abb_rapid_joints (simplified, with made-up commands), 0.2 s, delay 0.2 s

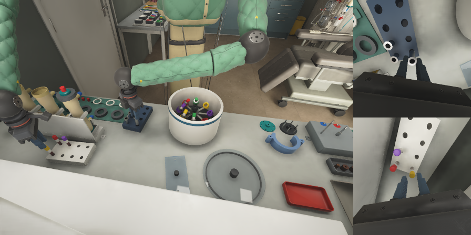R joints 76 70 -109 80 -90 57 -102, 709 -702 881, 0 0 -100, 92 38 0, 26. L joints 62 -6 -99 82 63 -81 44, 564 -346 864, 0 0 -100, 74 67 0, 21. Torso joints 882. Base. Camera 1141 -199 1429, -69 7 -72, 9 100 1
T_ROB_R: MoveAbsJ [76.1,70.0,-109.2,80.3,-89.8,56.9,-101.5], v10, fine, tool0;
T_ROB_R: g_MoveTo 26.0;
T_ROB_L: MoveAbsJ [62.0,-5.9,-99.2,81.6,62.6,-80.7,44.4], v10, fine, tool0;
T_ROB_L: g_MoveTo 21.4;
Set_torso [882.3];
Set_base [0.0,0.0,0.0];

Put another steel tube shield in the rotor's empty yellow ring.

T_ROB_R: MoveAbsJ [76.2,70.1,-109.2,80.4,-89.8,56.9,-101.4], v10, fine, tool0;
T_ROB_L: MoveAbsJ [67.1,-1.3,-97.0,90.3,69.6,-88.7,43.7], v300, fine, tool0;
T_ROB_L: g_MoveTo 0.0;
